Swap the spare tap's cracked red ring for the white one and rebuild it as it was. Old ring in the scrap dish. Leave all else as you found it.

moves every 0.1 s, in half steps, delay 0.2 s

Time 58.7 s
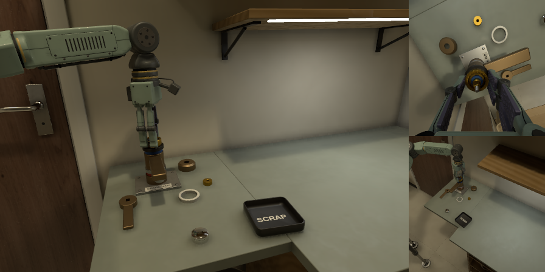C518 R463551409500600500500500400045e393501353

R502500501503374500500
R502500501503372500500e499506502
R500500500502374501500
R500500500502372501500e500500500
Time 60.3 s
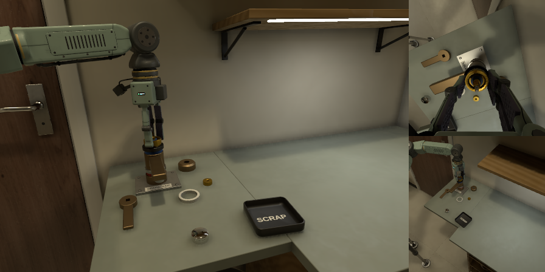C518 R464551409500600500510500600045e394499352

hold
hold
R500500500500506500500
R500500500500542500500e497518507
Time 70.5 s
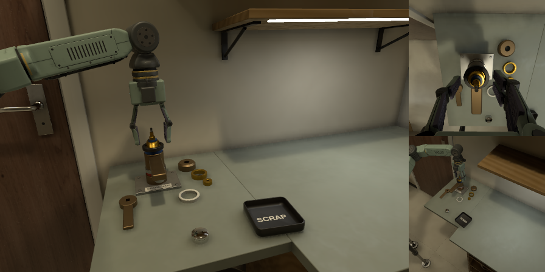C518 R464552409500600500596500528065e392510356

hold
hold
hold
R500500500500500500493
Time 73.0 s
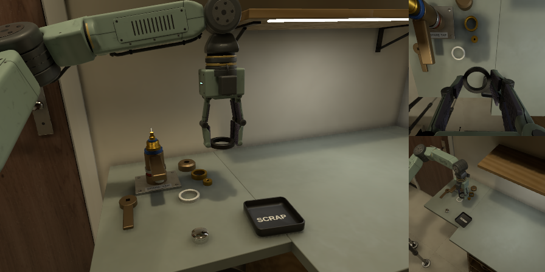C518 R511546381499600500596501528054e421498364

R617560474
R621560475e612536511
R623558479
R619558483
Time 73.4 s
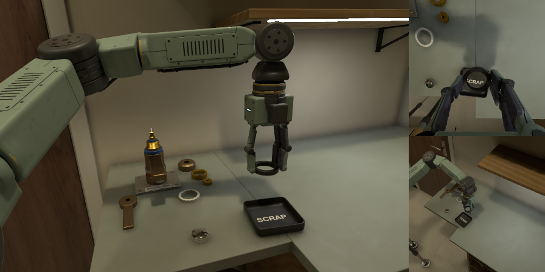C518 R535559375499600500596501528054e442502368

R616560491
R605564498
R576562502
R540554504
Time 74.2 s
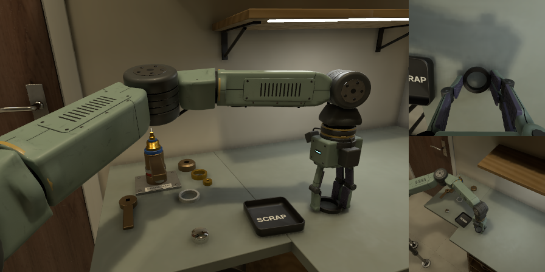C518 R566580372500600500596500528054e476516365

hold
hold
hold
R499482502500500500508
R489464504
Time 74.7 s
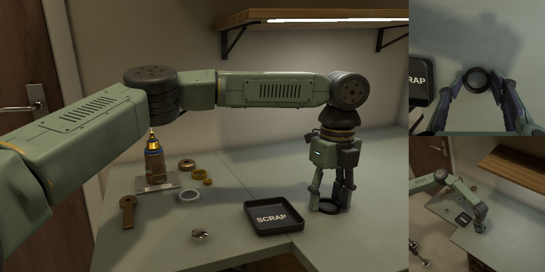C518 R566581372500600500596500528058e476517365

R458454517
R423456528
R395462531500500500493
R378464527
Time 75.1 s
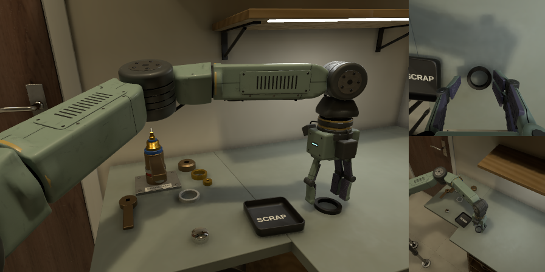C518 R563575374500600500596500528067e473514366

R371466519
R371466513
R370462510e374482493
R370458510
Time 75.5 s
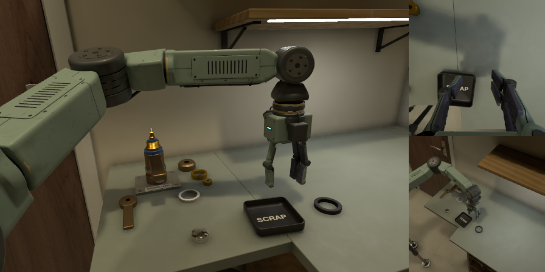C518 R540567379500600501596499528060e449507370

R372454512
R372448515
R375444517
R380444524
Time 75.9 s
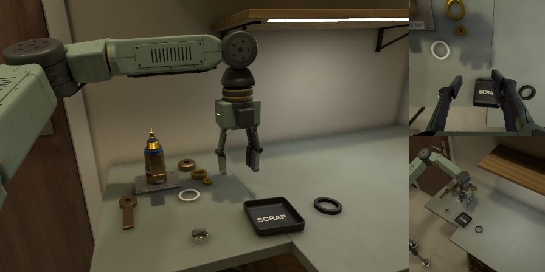C518 R514559381501600501596499528060e424503367

R380446534e413496461
R384454545
R389470564
R398492582
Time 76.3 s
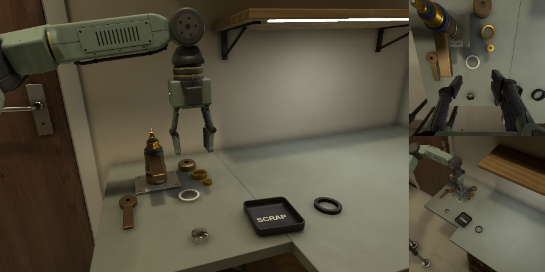C518 R489547386501600501596499528060e404500358

R415524588
R439550582
R463562558
R486558530502500501494
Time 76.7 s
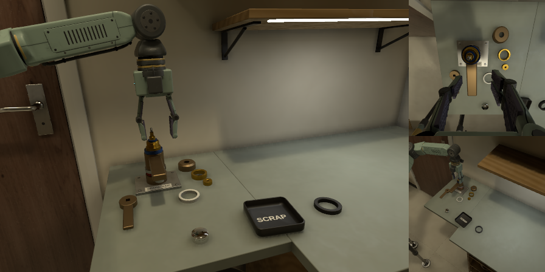C518 R468545401501600500596499528060e393503354

R498536509
R500518503500500500484
R500506500500500500500
hold
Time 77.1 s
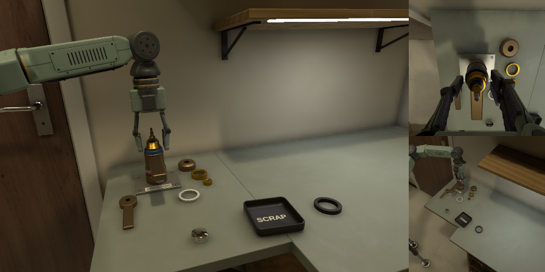C518 R463556409500600500596500528054e392509355

hold
hold
R502500501500500500493
R502500501500500500504
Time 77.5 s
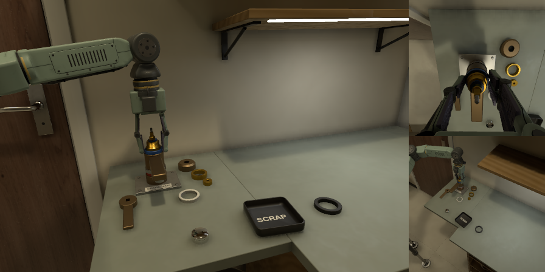C518 R463556409500600500596500528048e392509355

hold
hold
hold
hold
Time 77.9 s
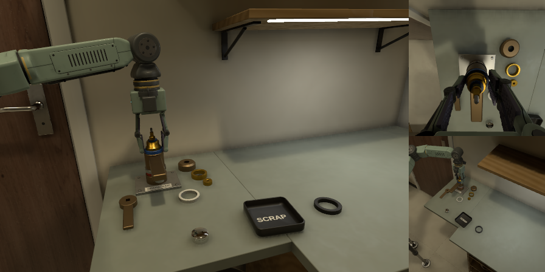C518 R464556409500600500596500528047e392509355

R500480500
R500454500
R503422497
R505402491
R516400477
R528416459e519462492
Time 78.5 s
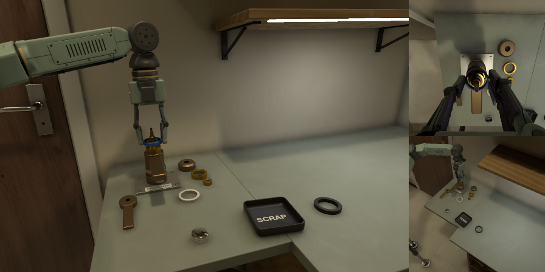C518 R464548409500600500596500528047e393505355

R545458436
R554502418
R560544410
R559568411
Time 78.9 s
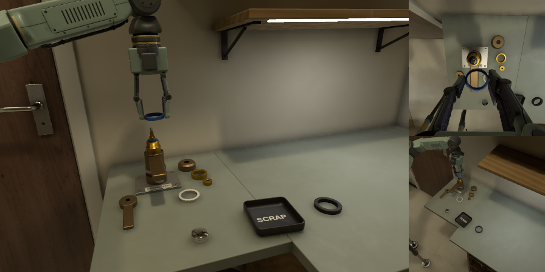C518 R469532401500600501596500528047e397497353

R556586419
R553598422
R547604430
R543608434e514538527
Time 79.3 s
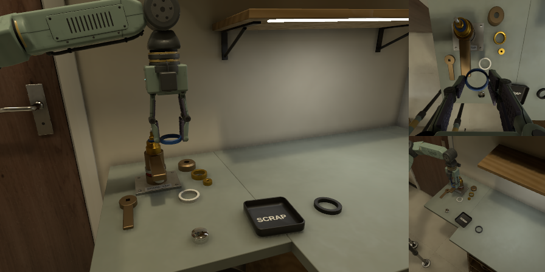C518 R481544383499600501596500528047e397498354

R538612443
R532610454
R518588471
R509562486
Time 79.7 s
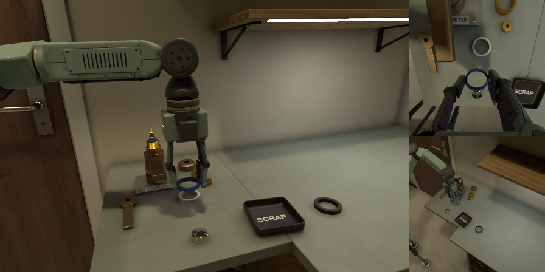C518 R490566369499600500596501528047e401505359

R502536494
R500516500500500500510
R500504500500500500504
hold
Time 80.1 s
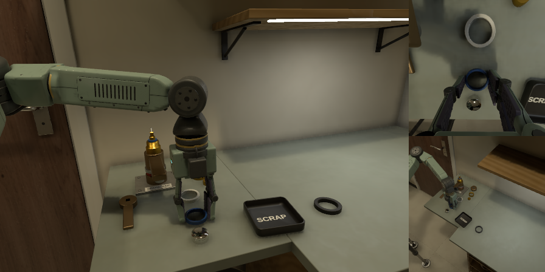C518 R493580365500600500596500528047e403510362

hold
hold
hold
R499478502500500500508
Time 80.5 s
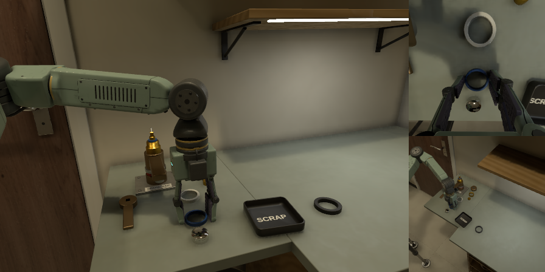C518 R493580365500600500596500528052e403510362

R497454503
R492422509
R484402520500500500487
R468396539e479470475
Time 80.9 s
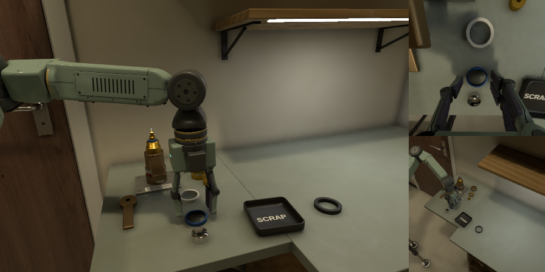C518 R492574366500600500596500528060e402508361

R453406557e472482474
R440428577e463494475
R428454588e465504479
R422482596
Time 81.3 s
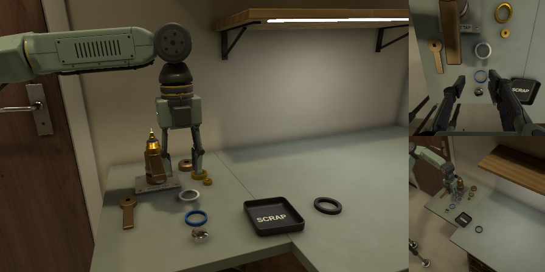C518 R485554375500600500596500528044e398502356

R424508593
R442534571
R462548547
R481554523
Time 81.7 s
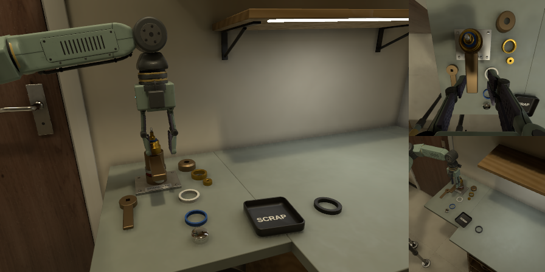C518 R470552393501600499596500528044e391504353

R494548508502500501494
R500532500
R500516500502500501460
R500504500500500500462
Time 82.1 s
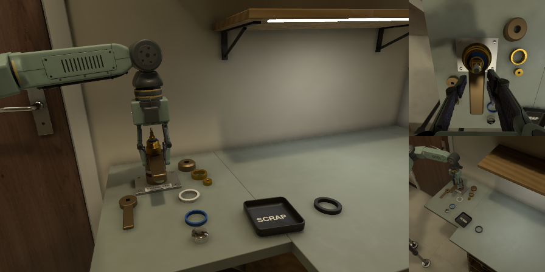C518 R467562397500600500596500528040e389509353

hold
hold
hold
hold
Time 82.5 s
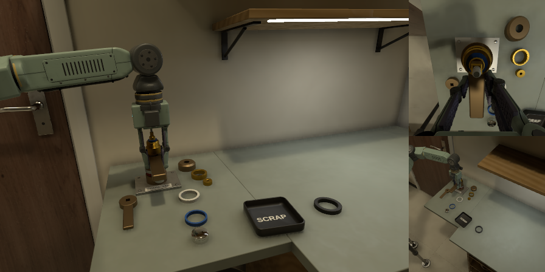C518 R467563398500600500596500528032e389510353

hold
hold
R501478498
R501452498
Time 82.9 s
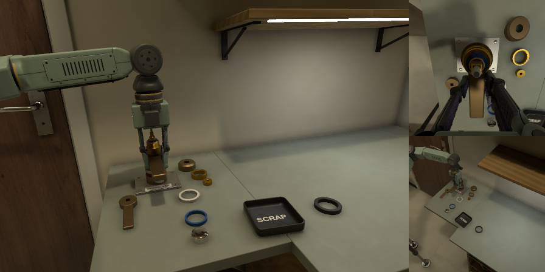C518 R467563398500600500596500528031e389510353

R501422498
R500404500
R501392498503500500500
R502390494e519452490
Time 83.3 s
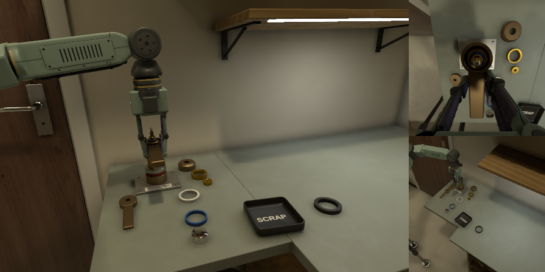C518 R467552398500600499596500528031e390506352

R502398481504500501500e513458487
R504422467504500501500e505464484
R507472447506500502500
R509526432506500502500
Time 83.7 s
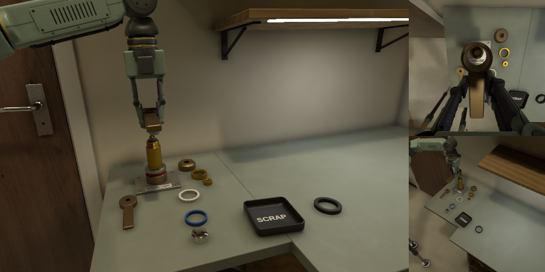C518 R467531395500600502596500528031e393497350

R511574424506500502500
R509598425506500502500
R510616428506500502500
R509618435506500502500e476536501
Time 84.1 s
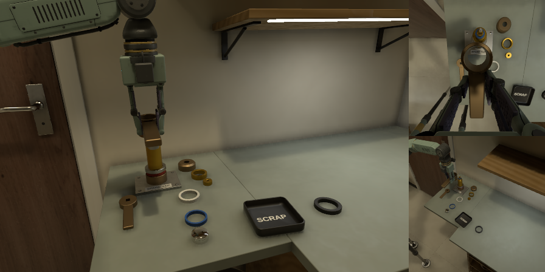C518 R469539381498600507596500528031e388495346

R507622441506500502500
R506614448504500501500
R506592464503500500500
R503566477
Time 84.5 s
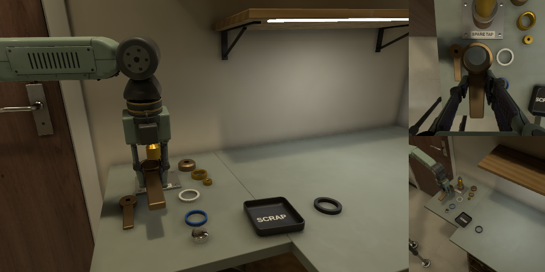C518 R471564369496599512596500528031e384502345

R501534493
R500516497500500500510
R500502500500500500505
hold
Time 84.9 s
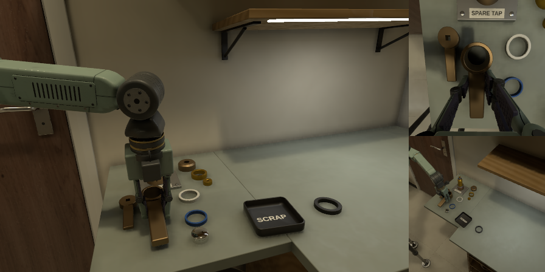C518 R471576365496599513596500528031e384506347

hold
hold
hold
R500480500500500500508
R499458504
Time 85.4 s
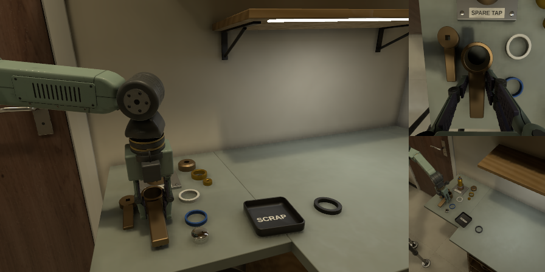C518 R471576364496599513596500528036e384506348

R496438517503500500500e498494493
R493434538506500502500e501514506
R488444575509500502500e502518510
R483464607512500504524e505508509
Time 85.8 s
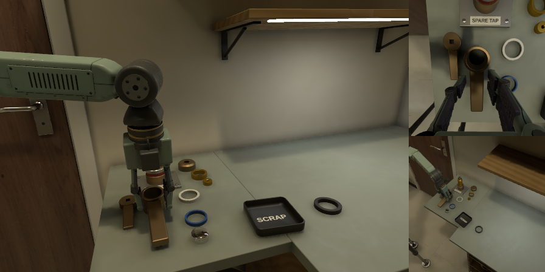C518 R471569366496599514596500528044e384504346

R477484626513500506500
R479500627515500504500
R479518624515500504500
R481532609515500504500
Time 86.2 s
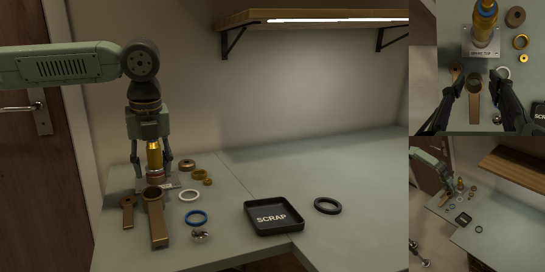C518 R468561385494598521596500528055e384506348

R486540574
R495540537507502501494
R498530512
R500516503503500500483
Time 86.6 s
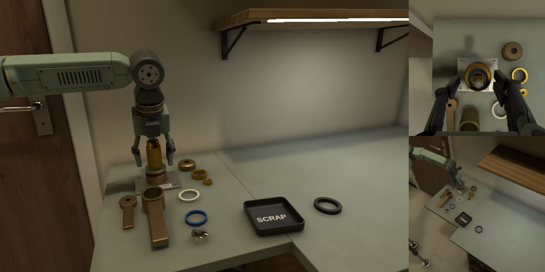C518 R464566406491596528596500528068e387509351

hold
hold
hold
R500502500500500500494
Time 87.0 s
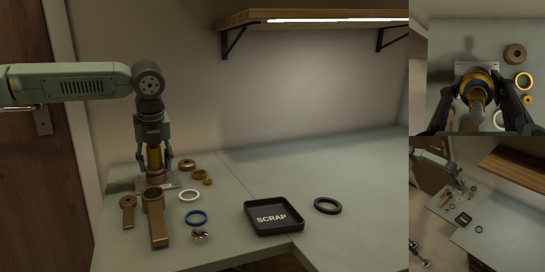C518 R464570408491595530596500528056e387511352

hold
hold
R500480500
R500454500
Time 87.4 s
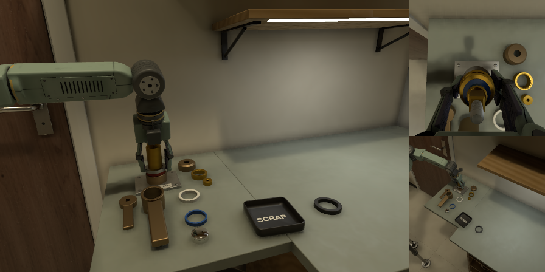C518 R464570408491595530596500528056e387511352

R500426500
R500412500
R500406500
R503402500e515464494
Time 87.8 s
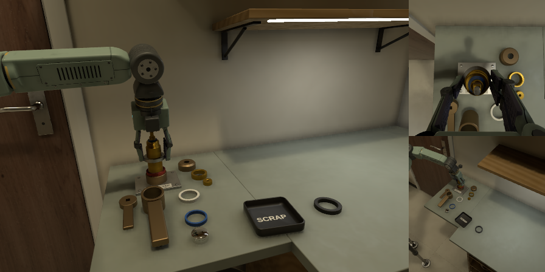C518 R464559408492595530596500528055e387507351

R513396493497500500500
R531400484494500501500
R555434470493500499500
R576480461494500498500
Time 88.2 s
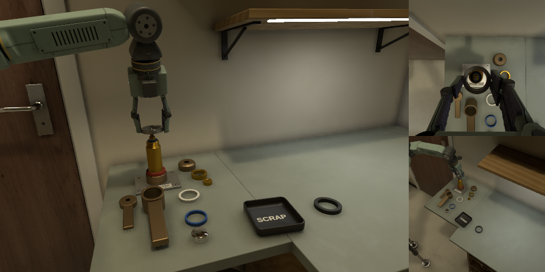C518 R465539407492595529596500528055e390500349

R588530455494500498500
R594562450491500498500
R592586451490500497500
R586594454491500495500
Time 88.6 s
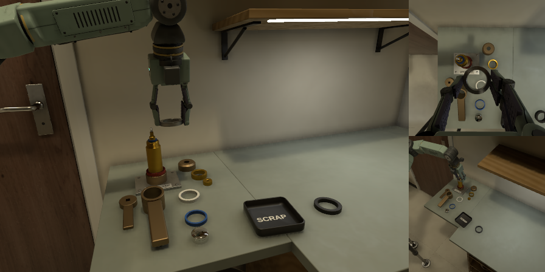C518 R481537399493597524596500528055e400494353

R578600458491500495500
R576602461493500497500e554548541
R572606463493500497500
R562604468493500497500
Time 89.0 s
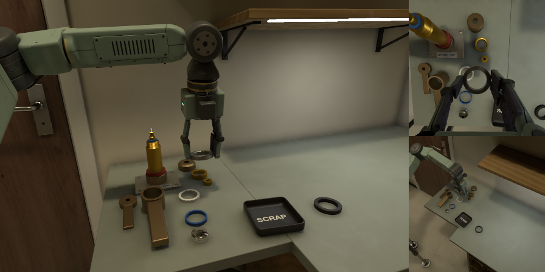C518 R498557389494598518596500528055e411499361

R543586476
R521560486497502497500
R508532494
R503516500500500500510
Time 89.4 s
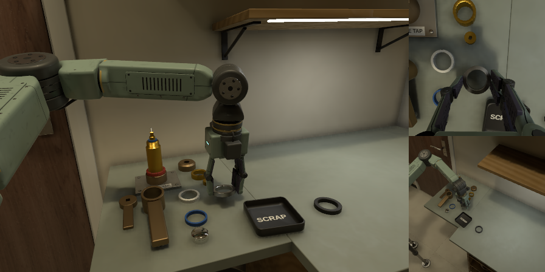C518 R510576383495599514596500528055e422509368

R502506501500500500504
hold
hold
hold
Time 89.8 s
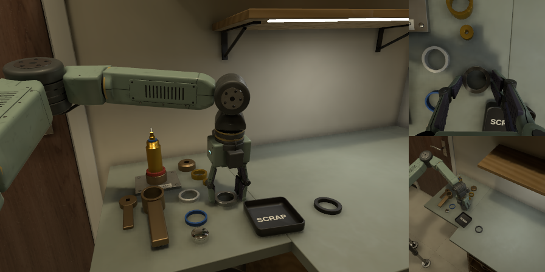C518 R510580383496599513596500528060e423511369

hold
R497482500500500500508
R490462500
R464442499504500501500
R433438500506500502500
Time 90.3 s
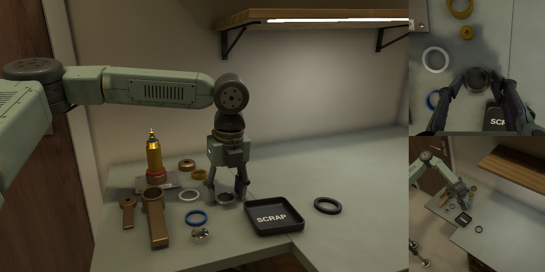C518 R510579383496599513596500528060e422511369

R405446505509500502495
R390458511510500503500
R386468523509500505500e402490449
R390476537509500505500e411502451
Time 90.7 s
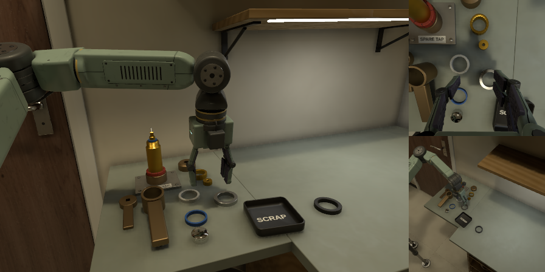C518 R498567383496598517596499528068e411504363

R400492560509498505500
R410506579510498503500
R431526585507500503500
R447536581507500503500
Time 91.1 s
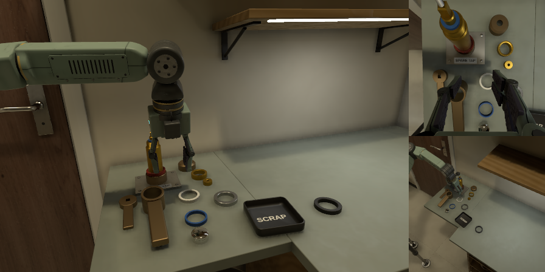C518 R476562391493597525596500528063e392504353

R470542556506500502500
R486538530504500501494
R500526510
R502514501502500501483
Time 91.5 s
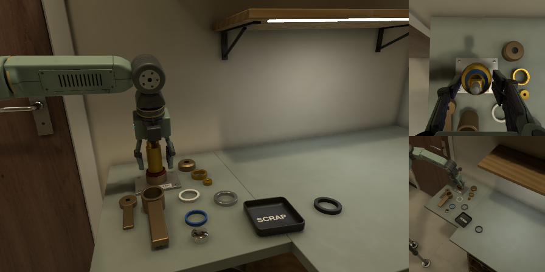C518 R464568406492595529596500528063e387508351

hold
R500502500
hold
R500502500500500500493
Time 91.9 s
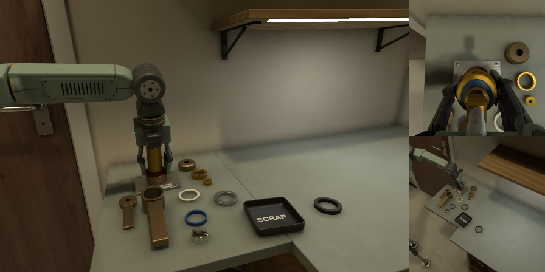C518 R464572407491595530596500528051e387510352

R500502500500500500504
hold
hold
hold
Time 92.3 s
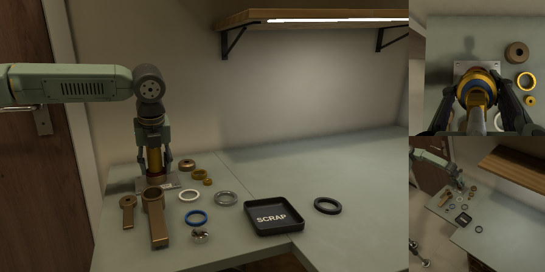C518 R464572407491595530596500528050e387510352

hold
R500480500
R500456500
R500428500
R500416500
R502406501
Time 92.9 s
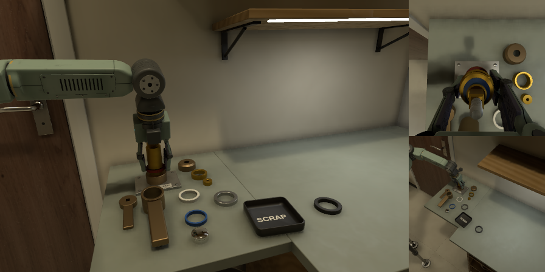C518 R464568407491595530596500528050e387508351

R501408498
R507396495497500500500
R516386490496502499500
R540396476496504499500e538474513
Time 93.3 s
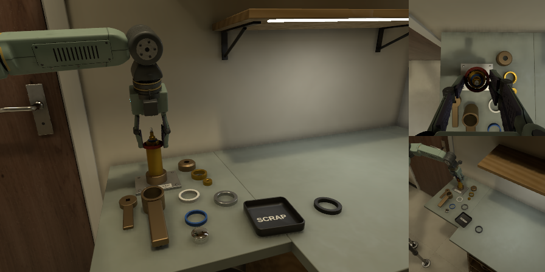C518 R464550407491595530596500528050e389500349

R563414461496504499500e550490530
R589450444494504501500e562490535
R603488434493504499500e567484531
R609522429493504499500e568490530
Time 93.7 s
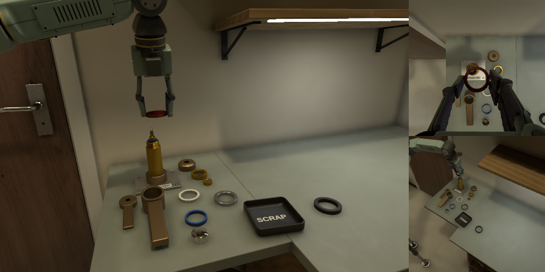C518 R471529403493596527597500526050e396494350

R608544431493504497500e567498531
R603558434493504497500e566508533
R600566434493506497500e569512533
R597574437494506498500e574542545
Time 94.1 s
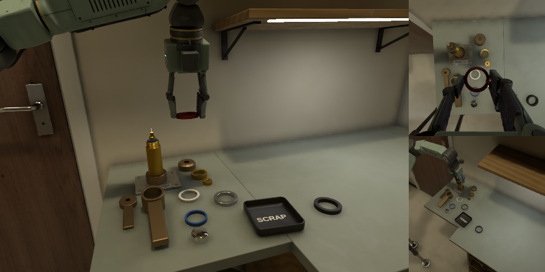C518 R492530389494597523597501523050e410491356

R592578441494504498500e577556547
R588582443493504497500e578552540
R587584444493504497500
R583588446494504498500
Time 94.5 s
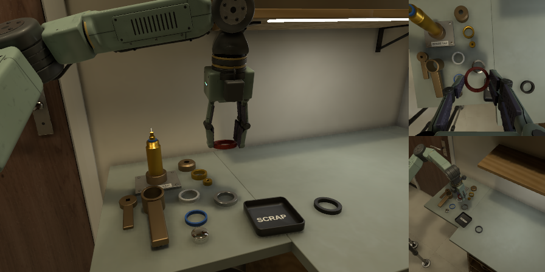C518 R512545376495598519598501520050e425498365

R572586453494504498500
R552574465
R531552481
R515530491
